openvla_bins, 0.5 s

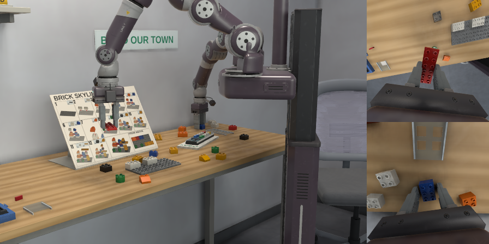R 86 20 2328, 0 98 19, -55 16 -82, 46. L -241 7 1432, 0 98 19, 93 -7 35, 31. Base. Camera 1261, -1 -98 -19

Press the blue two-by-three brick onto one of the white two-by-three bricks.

128 124 127 127 128 128 2 128 128 128 128 128 128 0 128 128 128
